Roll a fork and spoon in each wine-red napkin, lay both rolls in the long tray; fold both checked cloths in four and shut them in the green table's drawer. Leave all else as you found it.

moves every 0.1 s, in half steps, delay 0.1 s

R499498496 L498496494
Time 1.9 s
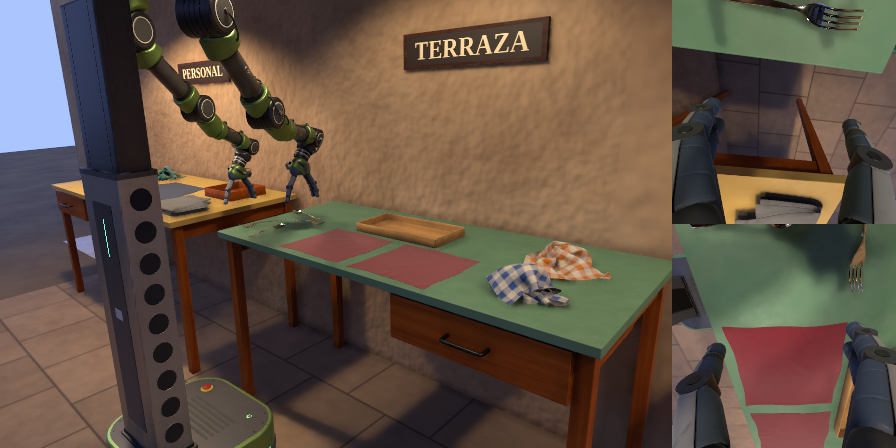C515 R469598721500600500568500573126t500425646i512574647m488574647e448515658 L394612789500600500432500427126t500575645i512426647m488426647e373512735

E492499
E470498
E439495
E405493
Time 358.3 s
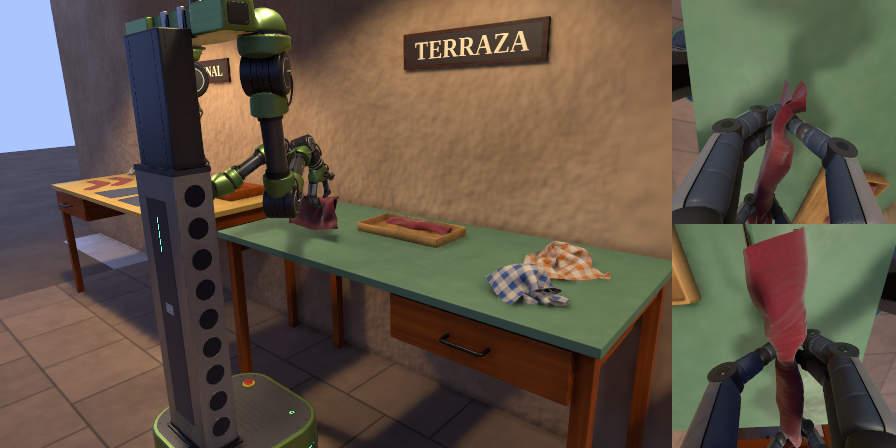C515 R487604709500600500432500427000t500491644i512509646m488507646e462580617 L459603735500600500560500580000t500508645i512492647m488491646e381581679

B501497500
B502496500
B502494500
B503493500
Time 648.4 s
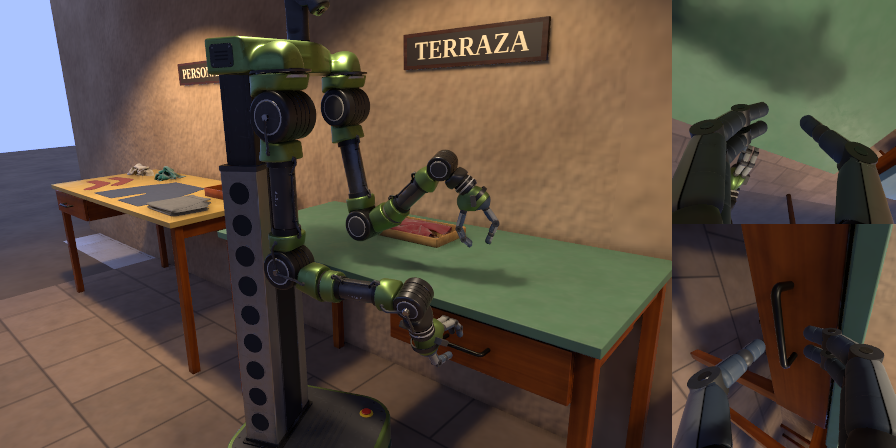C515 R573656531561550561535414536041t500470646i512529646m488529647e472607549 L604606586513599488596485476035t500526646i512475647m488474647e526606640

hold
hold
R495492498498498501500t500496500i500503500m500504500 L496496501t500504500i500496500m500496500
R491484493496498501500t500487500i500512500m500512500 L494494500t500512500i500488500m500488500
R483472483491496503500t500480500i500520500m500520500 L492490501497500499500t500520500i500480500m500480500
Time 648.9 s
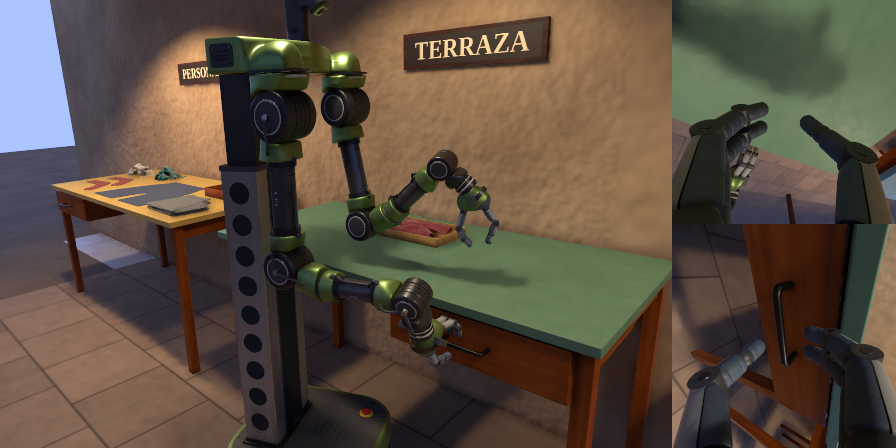C515 R572656530561550561535414536042t500470646i512529646m488529647e472607549 L603606586513599488596485476036t500527646i512474647m488474647e526606640

R474462475487494505500t500475500i500525500m500525500 L489486500497498497500t500525500i500475500m500475500
R466450466483492506500t500475500i500524500m500527500 L487480500496498495500t500527500i500473500m500473500
R460440459481490507500t500476500i500523500m500523500 L485476499496498495500t500527499i500473499m500473499
R456434456479490508500t500485500 L483476500496498495500t500518500i500482500m500479499
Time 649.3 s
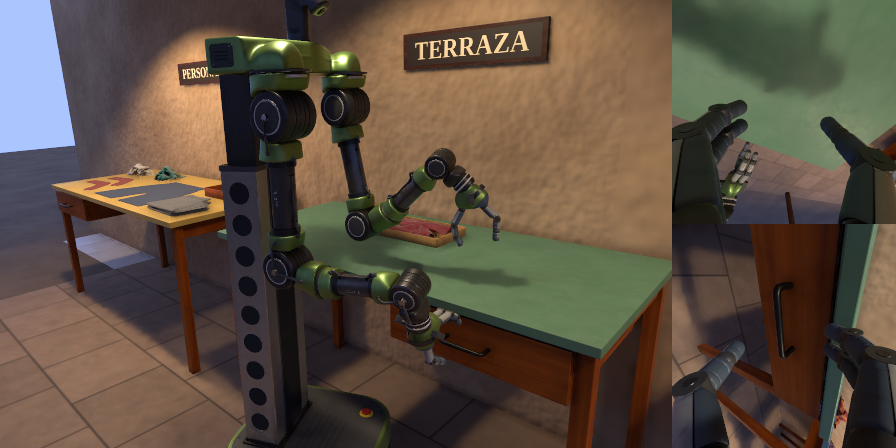C515 R569651527558556560536417542096t500443646i512555647m488556647e472607550 L602604586514598487596483477089t500554646i512448647m488447648e526606641

R456434456477490508500t500490499i500511499m500510499 L482476498495498498500t500511500i500488500
R456434456477490508500 L482474498495498498500t500506500i500493500
R456434456477490508500i500503500 L482474498495498498500
R460438459479490508500 L485476499496498495500
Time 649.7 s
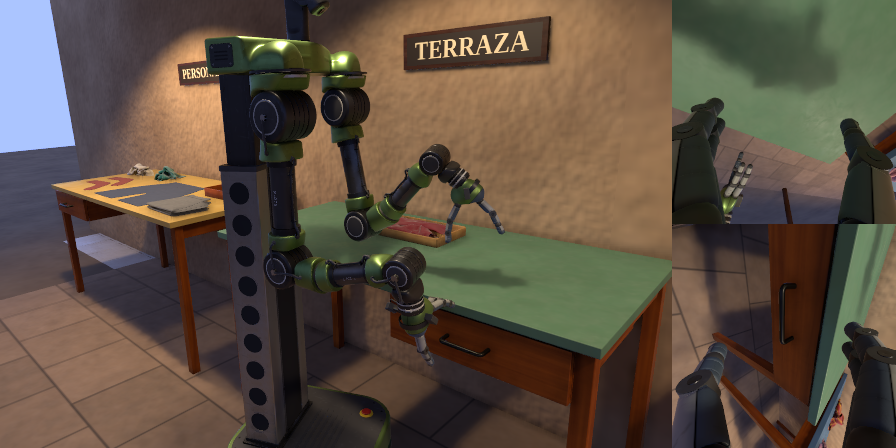C515 R562640519552565555537424554126t500426646i512573646m488573647e472607550 L600600585516597485596481478126t500574646i512427647m488426647e525606641

R464446464481490507500 L487480498496498495500
R471460474485492506500 L489484500
R479470482 L492488501
R488482491494498502500
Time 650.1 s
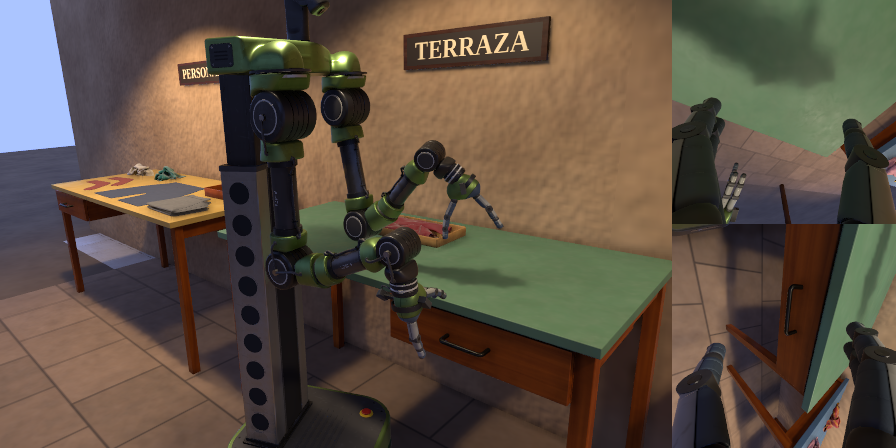C515 R556632513547573550537432564126t500425646i512574647m488574646e474607548 L598597585519597483595478480126t500576646i512425647m488426647e524606641

hold
hold
hold
hold
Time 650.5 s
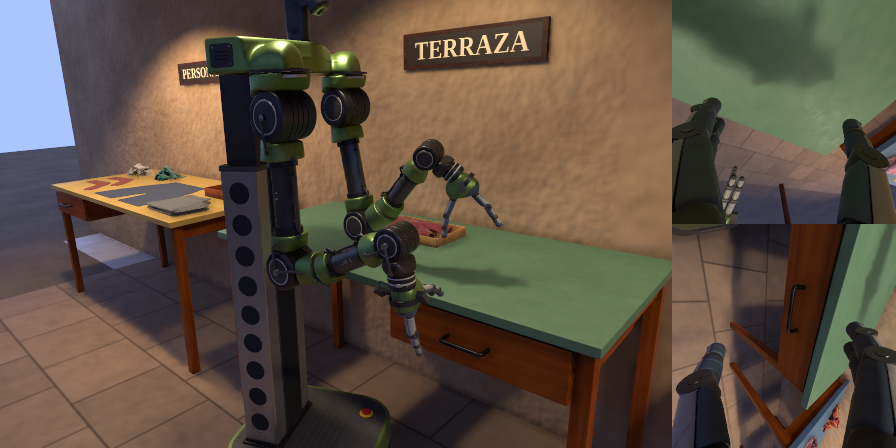C515 R554630512545574549537434566126t500425646i512574647m488574646e474607548 L597596585519597483595478480126t500576646i512425647m488426647e524606640

hold
hold
hold
hold
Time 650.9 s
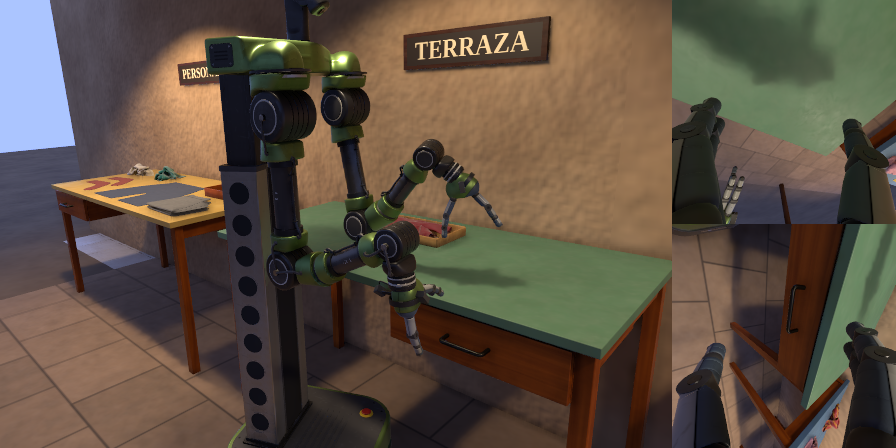C515 R554630512545574549537434566126t500425646i512574647m488574646e474607548 L597596585519597483595478480126t500576646i512425647m488426647e525606640

hold
hold
hold
hold
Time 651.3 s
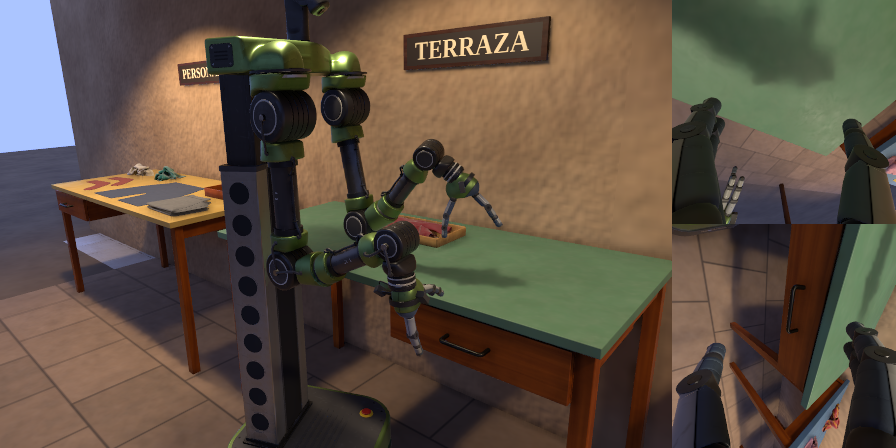C515 R554630512545574549537434566126t500425646i512574647m488574646e474607548 L597596585519597483595478480126t500576646i512425647m488426647e525606640

done
